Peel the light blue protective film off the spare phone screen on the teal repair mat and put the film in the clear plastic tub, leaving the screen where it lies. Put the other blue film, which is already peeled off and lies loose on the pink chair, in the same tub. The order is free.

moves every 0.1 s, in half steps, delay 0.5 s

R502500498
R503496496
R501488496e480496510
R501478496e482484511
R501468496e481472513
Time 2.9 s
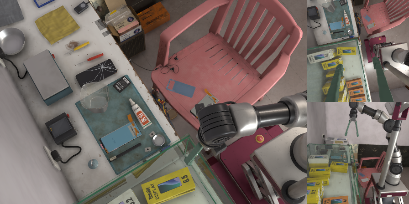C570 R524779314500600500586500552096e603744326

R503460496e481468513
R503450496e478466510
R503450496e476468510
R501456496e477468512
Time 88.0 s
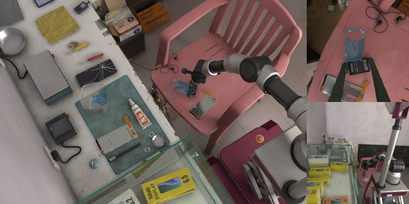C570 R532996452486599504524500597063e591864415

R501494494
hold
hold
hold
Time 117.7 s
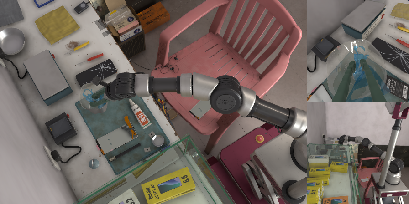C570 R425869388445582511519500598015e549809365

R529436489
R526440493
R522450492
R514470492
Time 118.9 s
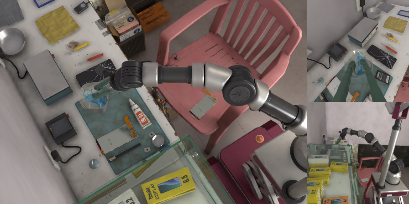C570 R432844387444582511519500598015e557791366

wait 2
R513480494
R526460493500500500518
R547448489
R562450486502500500533e541458530
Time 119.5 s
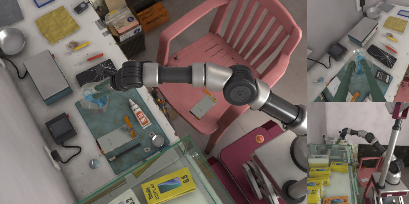C570 R432844387444582511519500598015e557791366

R570460485
R570472485500500500522
R556482486498500500500
R541486490
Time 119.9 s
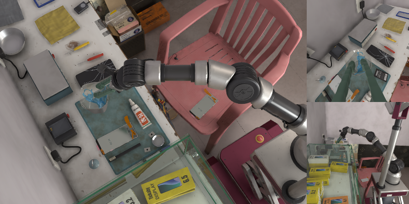C570 R435839386444582511519500598027e559787366

R522494494
R509498496
hold
hold
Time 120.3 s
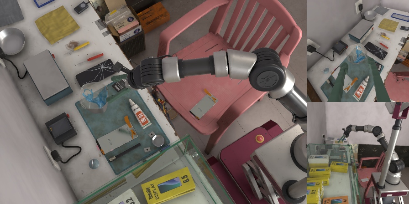C570 R449831384443581512519499598070e574771370

hold
hold
hold
hold
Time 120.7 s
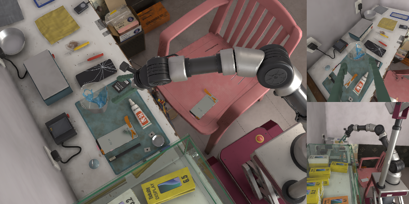C570 R453830383443582511519500598070e579766370

hold
hold
hold
hold
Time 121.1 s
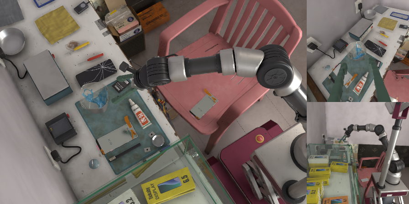C570 R453830383444582511519500598070e578766370

hold
hold
hold
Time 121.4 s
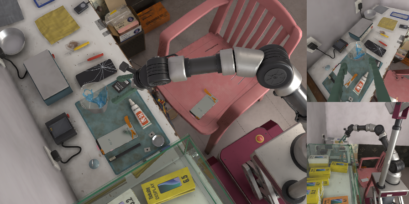C570 R453830383444582511519500598070e578766370

hold
hold
hold
hold
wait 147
done
